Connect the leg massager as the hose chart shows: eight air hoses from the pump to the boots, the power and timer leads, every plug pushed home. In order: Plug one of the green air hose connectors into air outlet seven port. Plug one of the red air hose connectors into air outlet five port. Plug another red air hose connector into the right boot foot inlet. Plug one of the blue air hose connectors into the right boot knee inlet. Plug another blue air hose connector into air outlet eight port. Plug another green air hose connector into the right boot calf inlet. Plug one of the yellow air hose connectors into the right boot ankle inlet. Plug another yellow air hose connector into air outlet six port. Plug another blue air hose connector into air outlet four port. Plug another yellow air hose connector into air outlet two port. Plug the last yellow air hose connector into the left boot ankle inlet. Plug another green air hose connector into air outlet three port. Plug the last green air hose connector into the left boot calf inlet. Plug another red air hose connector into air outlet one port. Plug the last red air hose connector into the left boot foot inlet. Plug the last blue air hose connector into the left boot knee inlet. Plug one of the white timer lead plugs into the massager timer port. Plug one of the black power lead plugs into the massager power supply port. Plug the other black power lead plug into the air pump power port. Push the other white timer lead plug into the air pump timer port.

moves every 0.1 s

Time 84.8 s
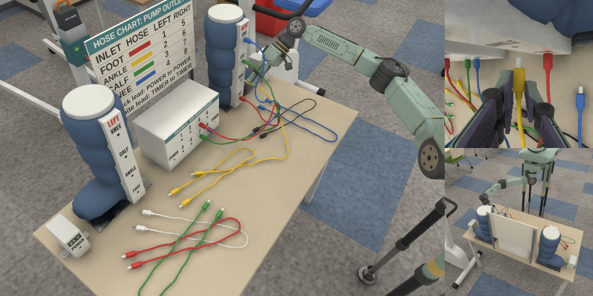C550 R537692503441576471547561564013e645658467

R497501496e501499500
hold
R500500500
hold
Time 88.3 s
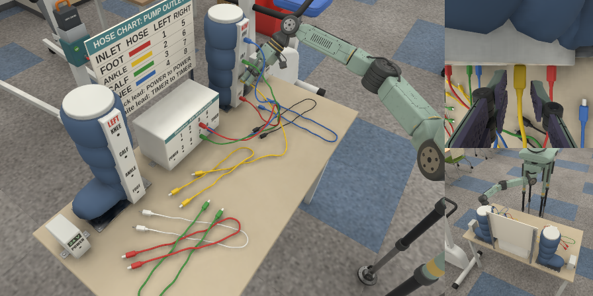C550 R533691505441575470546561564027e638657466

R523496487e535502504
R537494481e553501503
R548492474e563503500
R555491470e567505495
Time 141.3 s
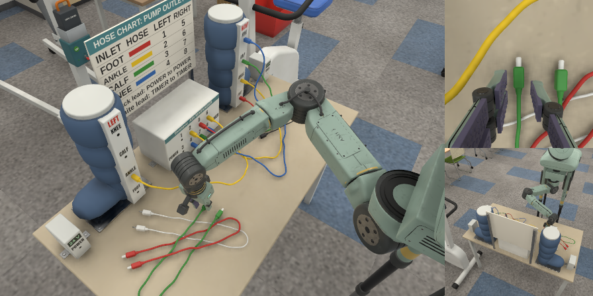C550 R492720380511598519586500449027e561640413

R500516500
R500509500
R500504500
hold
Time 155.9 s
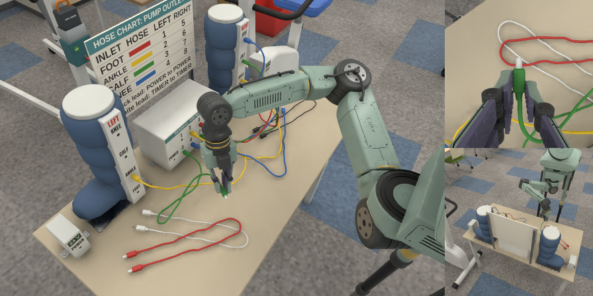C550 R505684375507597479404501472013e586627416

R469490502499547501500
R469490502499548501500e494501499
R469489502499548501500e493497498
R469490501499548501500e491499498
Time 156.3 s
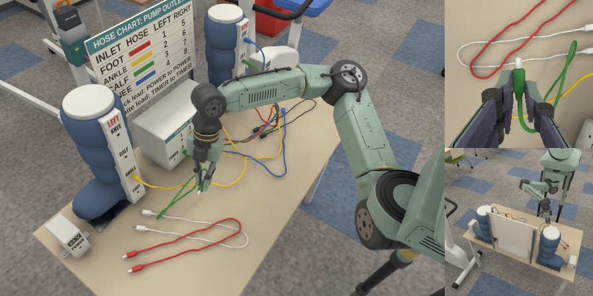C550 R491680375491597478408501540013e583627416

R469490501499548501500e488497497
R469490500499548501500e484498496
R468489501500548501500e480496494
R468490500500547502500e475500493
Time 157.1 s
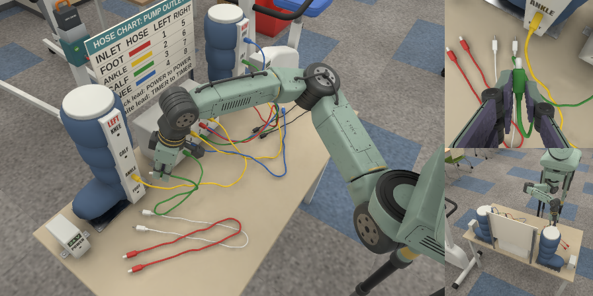C550 R464671376474596505522501597013e562626409

R469493505501535501500e465499481
R469495510501524501500
R474497512501514501500
R483499510
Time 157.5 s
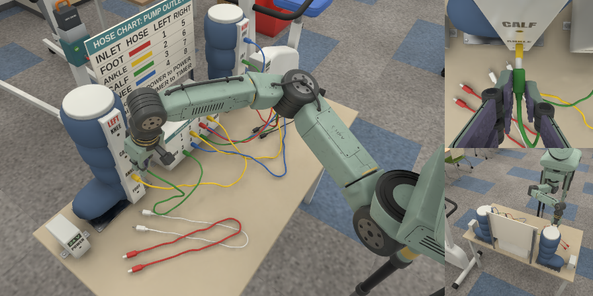C550 R452669379477596516558500582013e549625402

R492500506
R497500502
R500500501500500500500
R500500500
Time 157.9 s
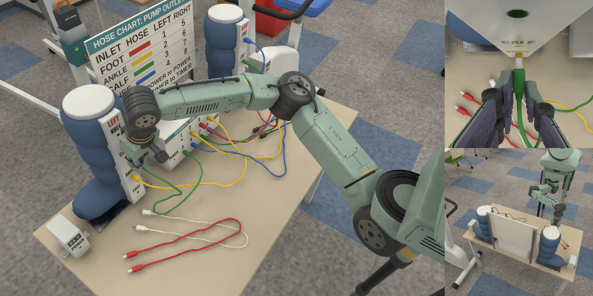C550 R450669381477596517559500581013e548626401

hold
hold
R499500500500501500500
R498500501
R495500503500501501500
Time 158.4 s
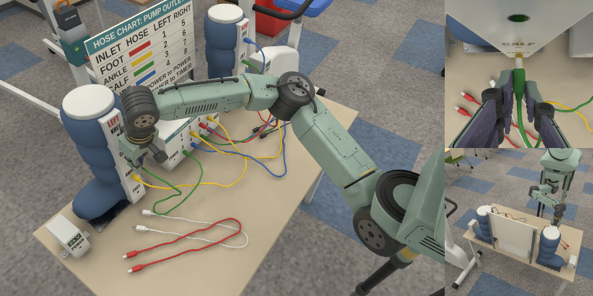C550 R449669381477596517559500581013e547626401

R493500506
R491500507
R490500507
R490500507
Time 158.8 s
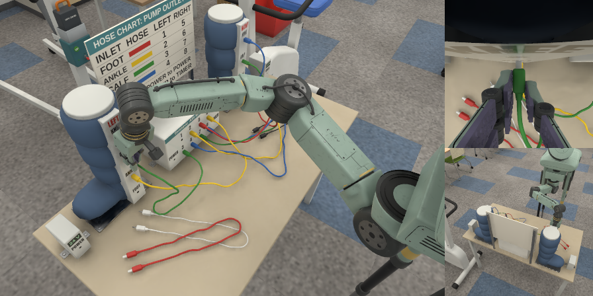C550 R446669384477596516560501580013e545627399

R490501507
R492501506e498497497
Re500497499
hold
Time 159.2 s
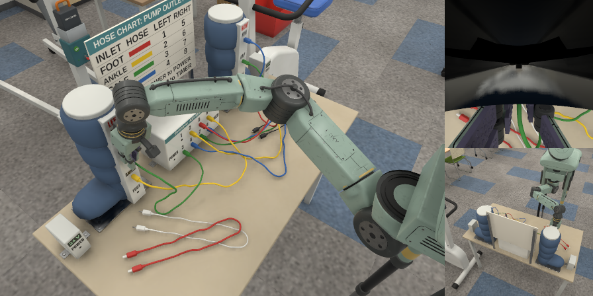C550 R444669385478596516559500580013e543626398

hold
R498501502
R499501501
R501501500
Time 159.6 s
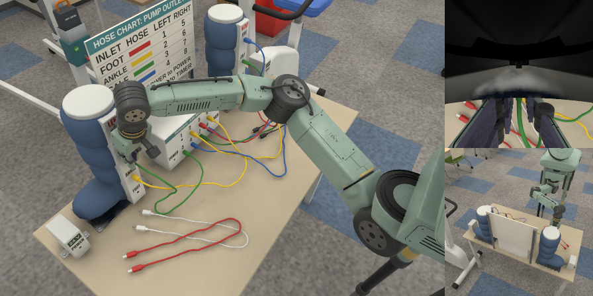C550 R444669385477596516559501580013e544626398

hold
R501500500
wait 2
R501500500500500500514
hold
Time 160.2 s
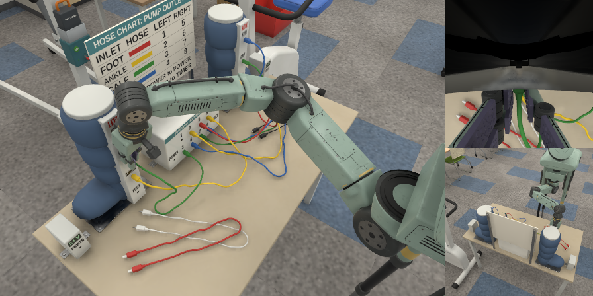C550 R444669385476596517559501581013e544626399

hold
hold
hold
hold
R501499499
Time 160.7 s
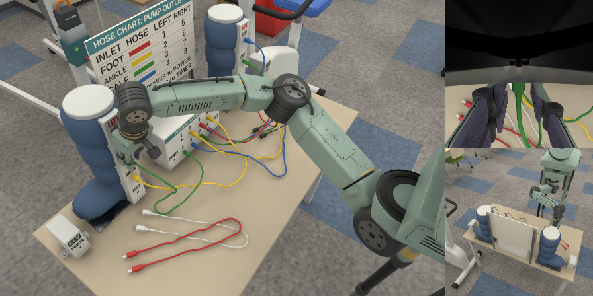C550 R445669384476596517559501580027e545626399

R503495498
R506489495
R510481490500498500500
R512481483500494499500
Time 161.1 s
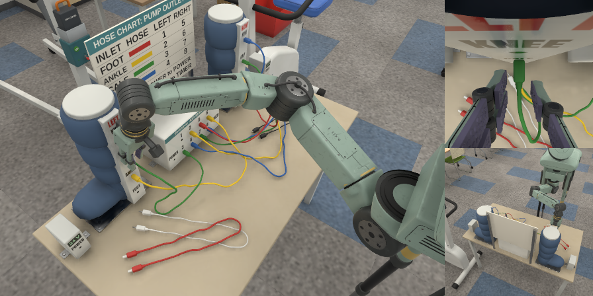C550 R447664382476596516559501581027e546624399

R510494477500488499500
R504512471500482499500e501505503
R499529465499475498500e496514503
R497538460499470498500e490522502
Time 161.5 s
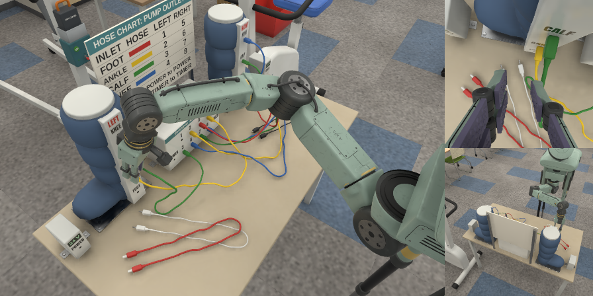C550 R449667370474596510536500593027e546626400

R496543457499467498500e486528500
R495544456499466498500e484529497
R495541460500469498500e483527494
R496541464500472499500e485526494
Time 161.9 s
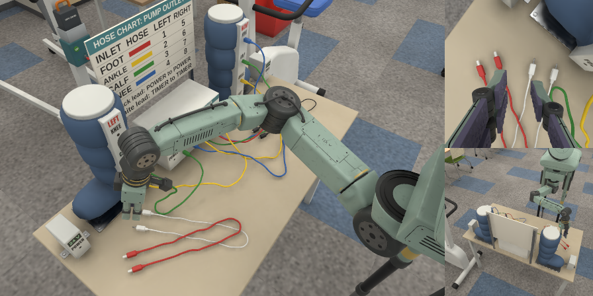C550 R447686352476597497489500599027e540637399

R497541473500479499500e488525495
R498540482500486500500e492522497
R499537490500493500500e497519500
R500531496e499516501
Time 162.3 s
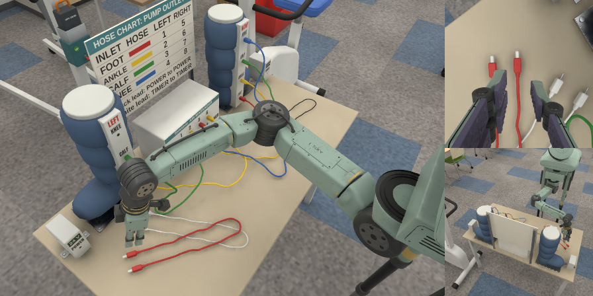C550 R446703344478597492467500594027e536647397

R500519500
R500510501500500500500
hold
R500501500
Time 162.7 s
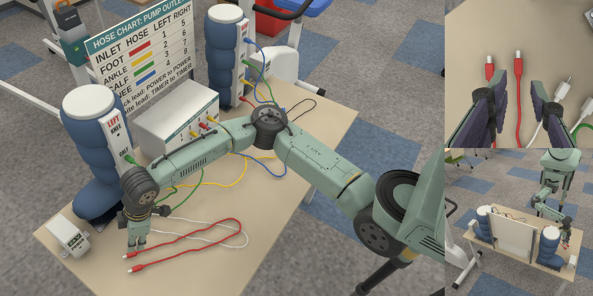C550 R446708344478597492466500594027e536650398

hold
hold
R496501499499500501500
R493503498499499502500
R494510497
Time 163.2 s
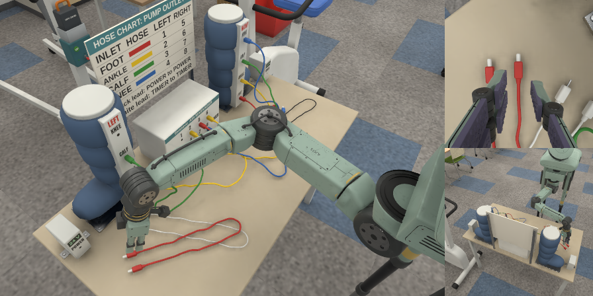C550 R445709343477597491466500594027e535651397

R497516498
R498522499499500501500
R499526500e500511501
R500525500500500500500
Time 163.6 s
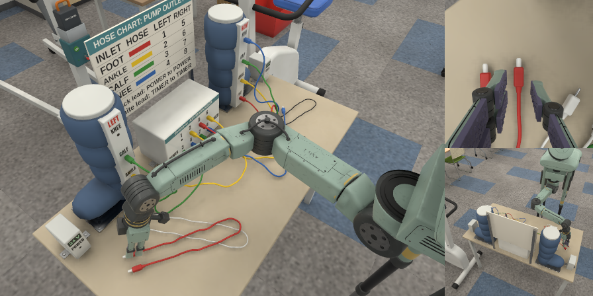C550 R444717343476597490466501594027e535655397

R500519500
R500512500
R500506500
R500502500
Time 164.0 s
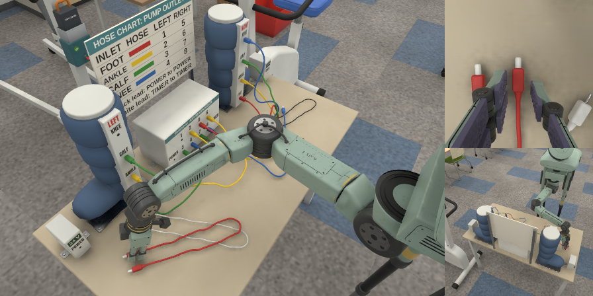C550 R444723343476597491466501594027e535658397

hold
hold
hold
R500500500500500500479
hold
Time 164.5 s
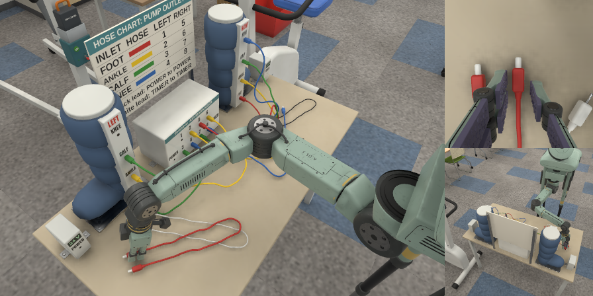C550 R444723343476597491466500594023e535658397

hold
hold
hold
hold
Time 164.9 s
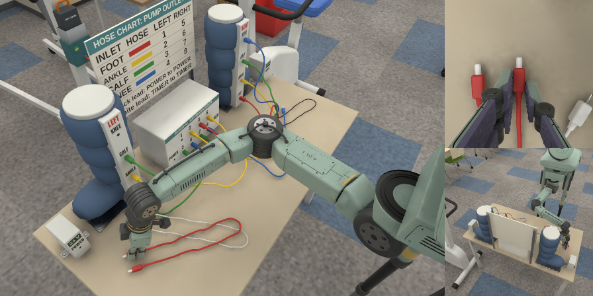C550 R444723343476597491466500594013e535658397

hold
hold
R501499499
R502496499
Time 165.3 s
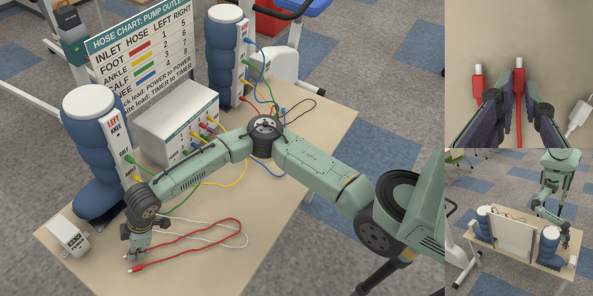C550 R444723342476597491466500594013e535658397

R505487497
R510475493
R516461489e506478505
R521449485e506471504
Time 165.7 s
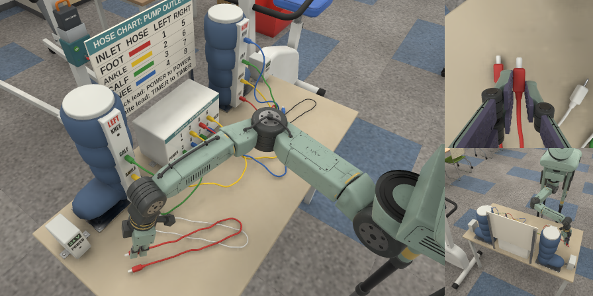C550 R449711339475596491466500594013e537653398

R524442483e507467503
R525439483e507466501
R527444490500502499500e510471503
R530451500500506499500e517474508
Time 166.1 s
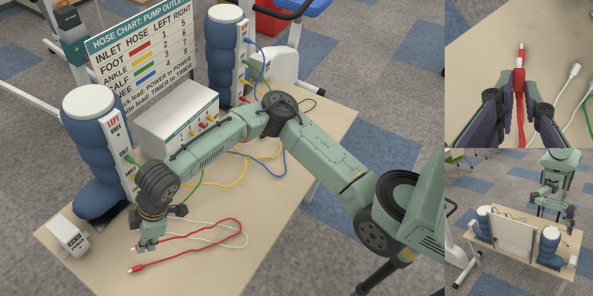C550 R460687334475596492468500595013e540640400

R534463516499510500500e529477516
R537477532499514500500
R539487545500518499500
R539494550500520499500e551495525
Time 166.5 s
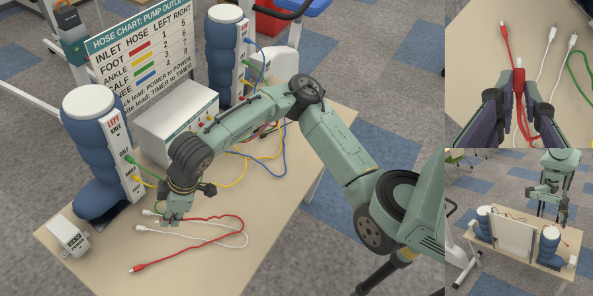C550 R476677348473596497489500599013e556633409

R540496553500521500500e556496523
R540497554500521500500e558498520
R541497555500521499500e559499516
R540497554500521499500e559501512
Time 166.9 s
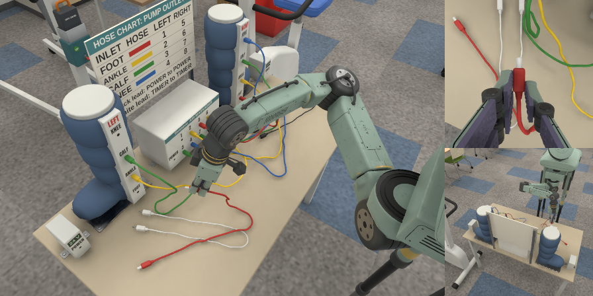C550 R493676370472596505519501598013e580632417

R539497553500521500500e557500506
R538498555500521500500e556502503
R532501556501520500500e548504500
R521507557501519500500e536506499
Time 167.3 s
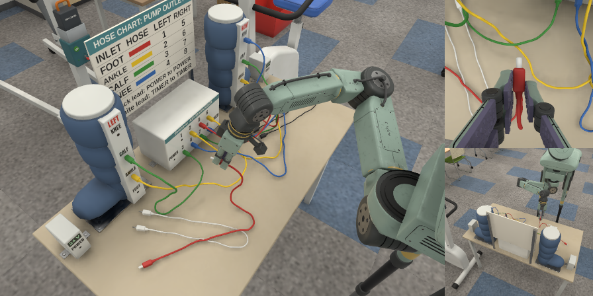C550 R508676393474596513547501588013e604634419

R505514552500514500500
R488521547500510499500
R474526540501506500500
R465528533e473511504
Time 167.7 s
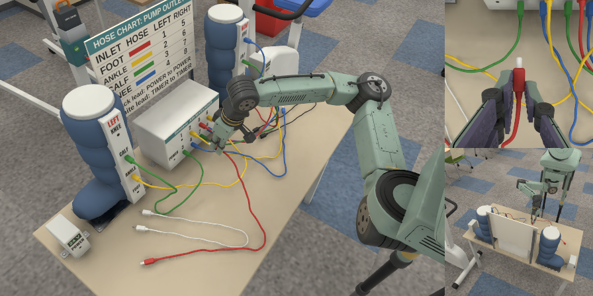C550 R502685412477596516559501581013e605639420

R461529530e468511503
R460528528e465513502
R463526525e468514501
R470521519
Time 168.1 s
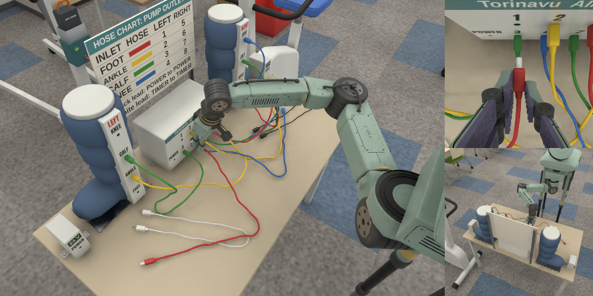C550 R487696423477596516559501581013e592644421

R478515513
R487508507
R494504503
hold
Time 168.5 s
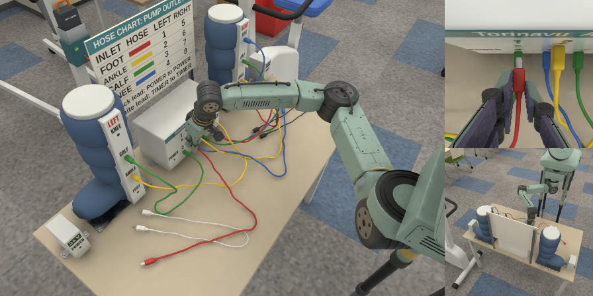C550 R482699426476596516559501581013e587647421

hold
hold
R498500500
R497500500500500499500
R495500502
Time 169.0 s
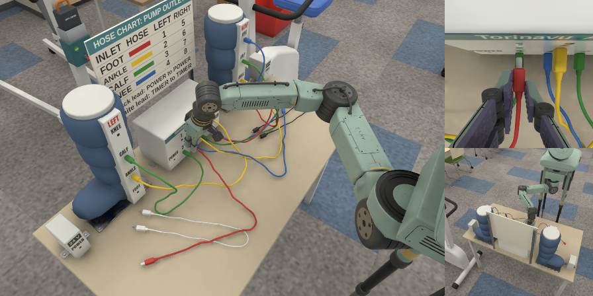C550 R481699426477596516558500581013e586647421

R493500504
R491500506
R490500507
R491500507
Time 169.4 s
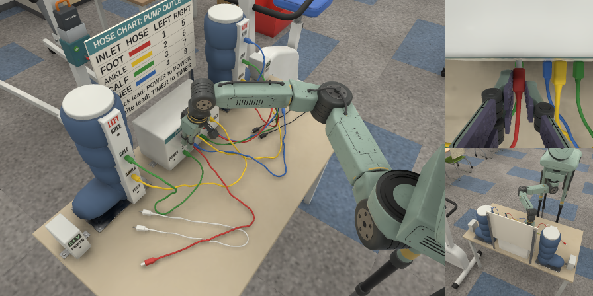C550 R478699429478596516559500581013e582647420

R490500507
R492500505
R492500505
hold
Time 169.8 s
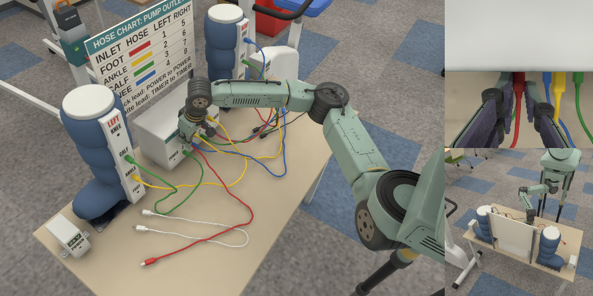C550 R477699430479596516559500581013e580648420

hold
R497501502
R498501501
R500500500
R500500499e503495500
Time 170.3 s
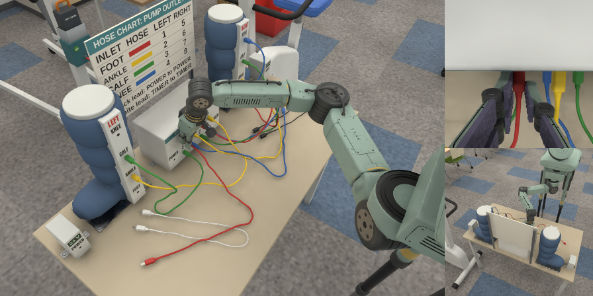C550 R477699430478596516558500581013e581648420

R500500499501500501500e502495500
Re501498500
hold
hold
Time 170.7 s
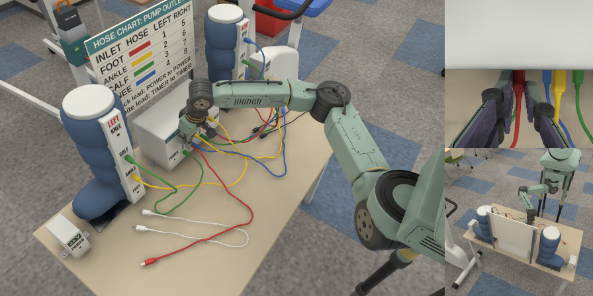C550 R477699430477596517559500581013e581646420

R500500499500500500514
hold
hold
hold
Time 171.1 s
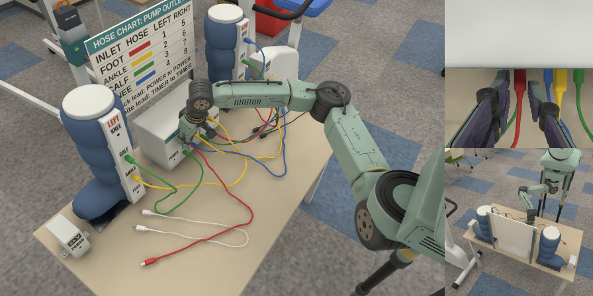C550 R477699429477596517559500581025e581646420

hold
hold
R501500500
R503499499
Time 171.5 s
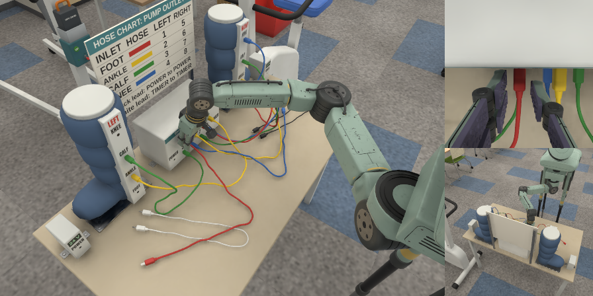C550 R477699429477596517559500581027e581646420

R507497495
R517491487
R528486479
R539481473e535489502
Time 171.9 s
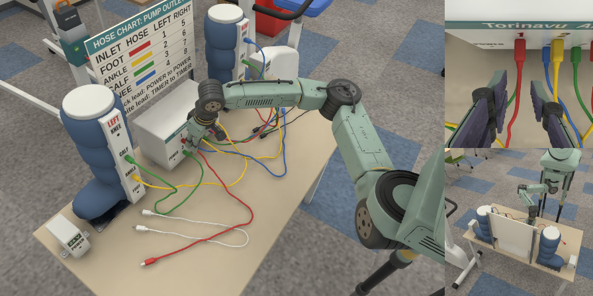C550 R486695423477596517559500581027e588645421

R542480469499499500500e536486500
R535483465499496500500
R524488461499494499500
R509495455500489498500
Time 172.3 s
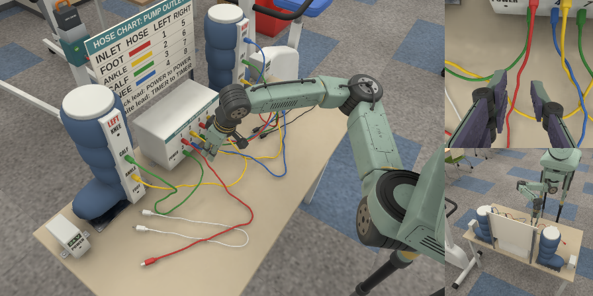C550 R499688407475596516553500585027e601641420

R496500449500485498500e485497500
R488503443499482499500e474497499
R485503439499480499500e469499499
R484504437499479499500e464502498
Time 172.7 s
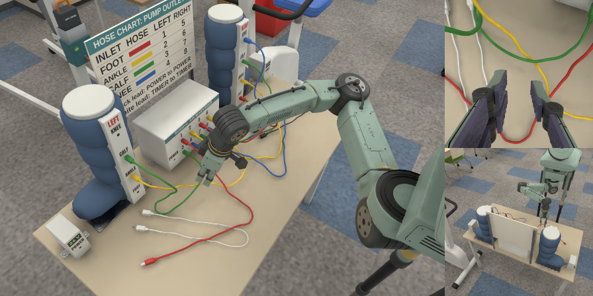C550 R494690383474596509529499596027e591640420

R484504437499478499500e460501495
R483505437499478499500e457502493
R484504440499479500500e456500489
R484504439499480500500
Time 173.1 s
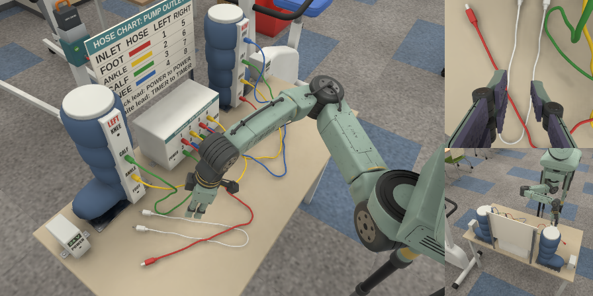C550 R487691357473596500498500600027e573640417

R484504438500479500500
R483505442500480499500e452504480
R482507448500482499500e457502479
R478511462499485500500e465506481
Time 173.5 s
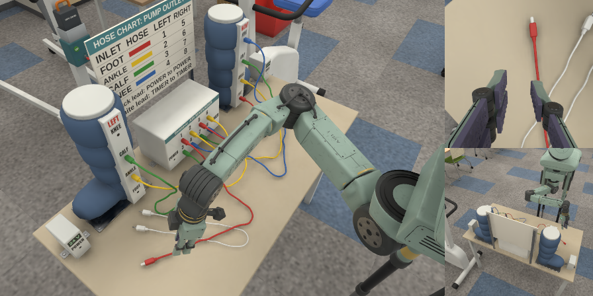C550 R479694333476597493470499595027e553641409

R473516480499489501500
R469522500499493501500
R467525514
R470523520e495514498
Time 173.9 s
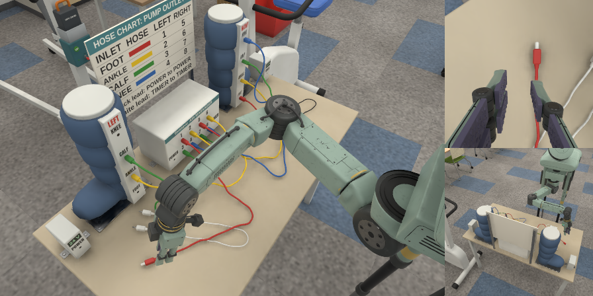C550 R466703334476597490462500592027e544647404

R475520519e496510498
R484513514
R492506508
R497502504
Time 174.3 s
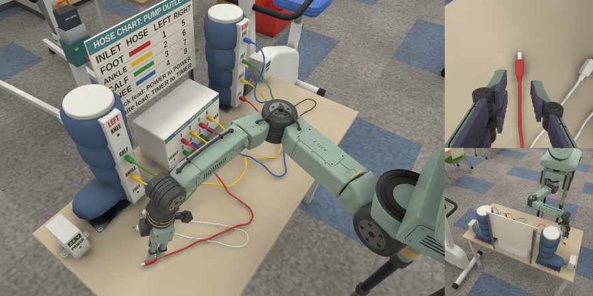C550 R460708338476597490462500592027e543650404

hold
hold
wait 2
R496501499
R493504498501499499500
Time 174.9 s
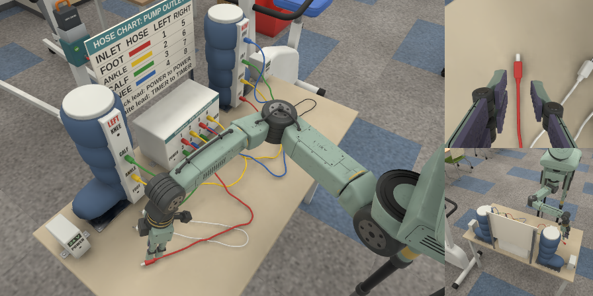C550 R459708338476597490462500593027e543651404

R494510497
R497516498500500500500
R499523500
R500526500e499512500
